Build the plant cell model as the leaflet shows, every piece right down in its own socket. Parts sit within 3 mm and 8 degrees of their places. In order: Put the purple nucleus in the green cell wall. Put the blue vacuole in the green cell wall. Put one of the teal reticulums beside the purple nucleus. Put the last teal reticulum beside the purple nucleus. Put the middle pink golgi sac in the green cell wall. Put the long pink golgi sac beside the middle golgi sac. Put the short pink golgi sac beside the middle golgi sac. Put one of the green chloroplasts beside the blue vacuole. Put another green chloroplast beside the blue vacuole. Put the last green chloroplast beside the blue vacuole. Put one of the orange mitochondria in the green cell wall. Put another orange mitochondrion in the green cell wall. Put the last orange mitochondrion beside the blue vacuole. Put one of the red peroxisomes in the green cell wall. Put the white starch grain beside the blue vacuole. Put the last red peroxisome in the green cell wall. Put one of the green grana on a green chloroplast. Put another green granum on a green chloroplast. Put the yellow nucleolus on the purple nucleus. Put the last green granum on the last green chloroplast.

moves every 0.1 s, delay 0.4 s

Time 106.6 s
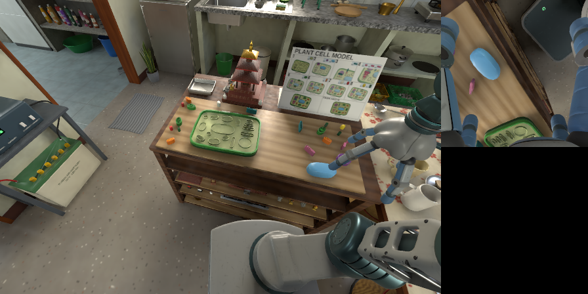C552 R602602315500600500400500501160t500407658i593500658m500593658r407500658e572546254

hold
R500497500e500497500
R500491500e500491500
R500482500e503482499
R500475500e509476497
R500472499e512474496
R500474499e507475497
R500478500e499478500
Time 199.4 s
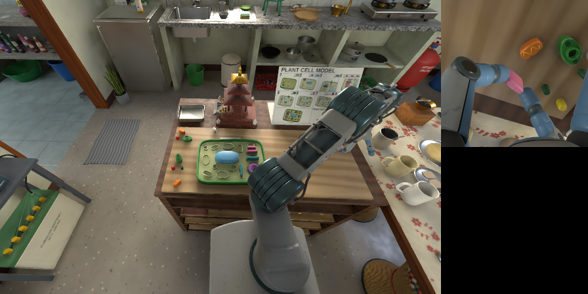C552 R638659375500600500545499589024t500479657i613500647m500522657r387500647e581571336

R438500507500520501500i499500501r498500498
R438500508500520501500r500500499
R439500508499520501500
R438500508499520500500r503500502
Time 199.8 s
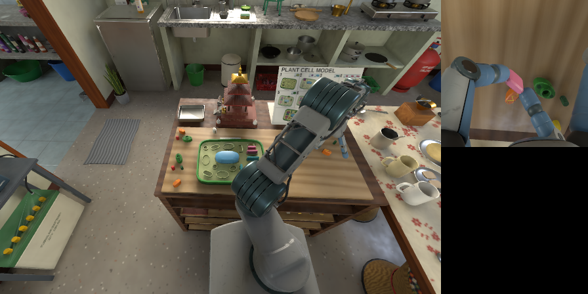C552 R612658378501600500570499572024t500479657i612500647m500522657r387500647e561565334

R438500508500520500500
R438499508500519501500
R439499507500519501500e467499493
R440500507500519501500
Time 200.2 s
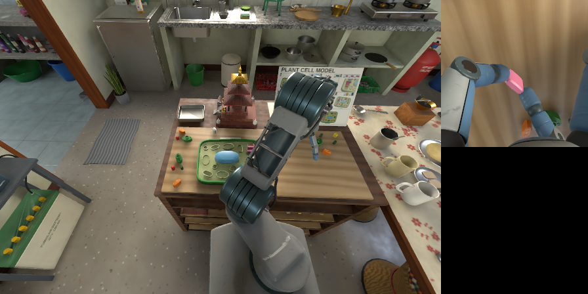C552 R585658382500600500588500548024t500479657i612500648m500522657r386500646e545560332

R446502506500517500500
R456506506500514500500
R473512504500509501500
R487514502500504501500
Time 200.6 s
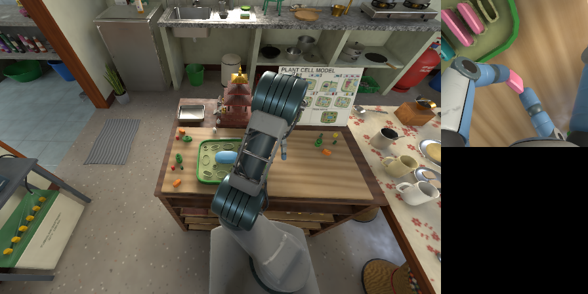C552 R559659385500600500598500521024t500479657i611500648m500522657r388500648e530558330

R497510500
R499504500501500500500
hold
hold
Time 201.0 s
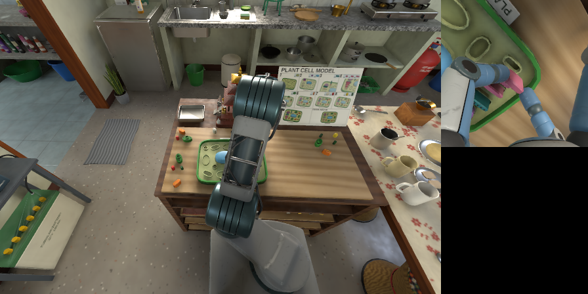C552 R541661388500600499600500500024t500479657i611500648m500522657r388500648e521559330

R501502501
R500504501500501500500
R500506501
R500506500
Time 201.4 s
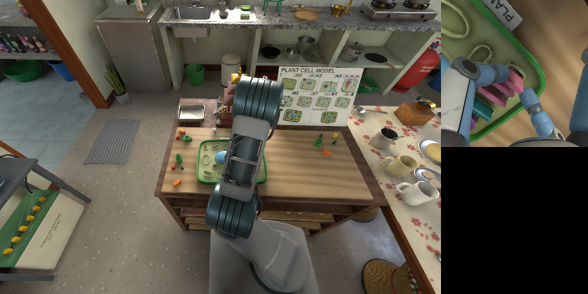C552 R539664388500600500600500499024t500479657i611500648m500522657r388500648e521560330

R500506500
R500505500
R500505500
R500505500
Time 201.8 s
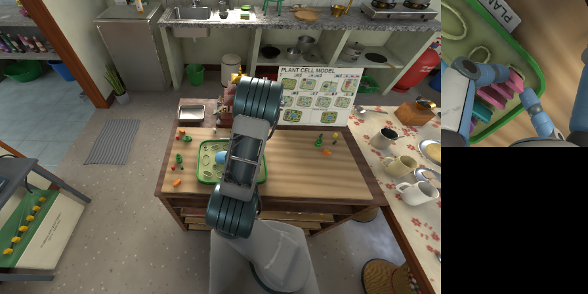C552 R539665389500600500600500498024t500479657i611500648m500522657r388500648e521560331

hold
R500501500
hold
hold
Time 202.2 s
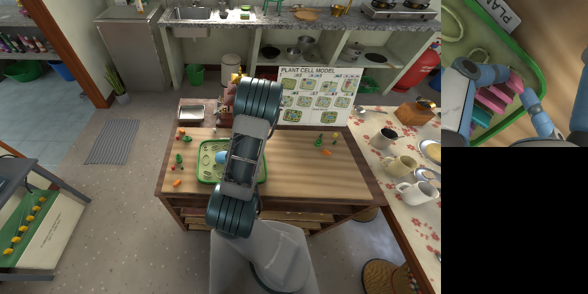C552 R540668389500600500600500498024t500479657i611500648m500522657r388500648e521561332

Rt500501500m500498499
R500500500500499500500t500501500m500501500
Rt500498500m500502500
Rt500496500m500504500
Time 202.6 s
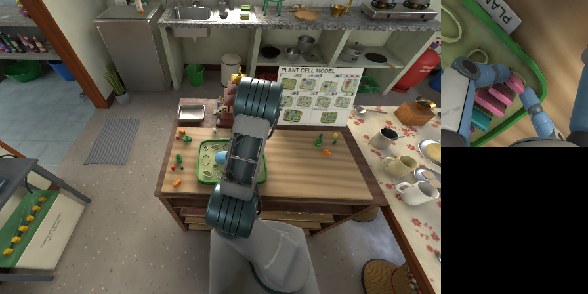C552 R540669389500600500600500498024t500479657i611500648m500522657r388500648e521562332

R500498500
R500495500t500496500i502500498r498500499
R500488500i507500495r493500495
R500482500500501500500t500498500i510500493m500501500r491500493
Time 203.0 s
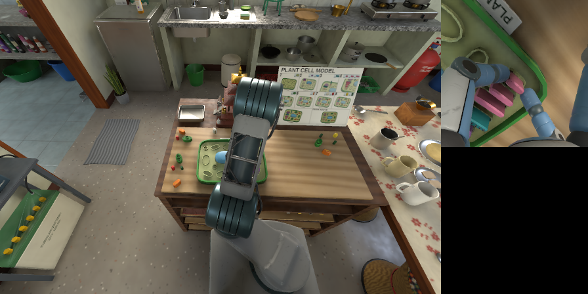C552 R540669389500600500600500499027t500478657i611500648m500524657r388500648e521562332

R500486500i509500493r492500493
Ri506500495r494500495
Ri504500496r496500497
R500500500
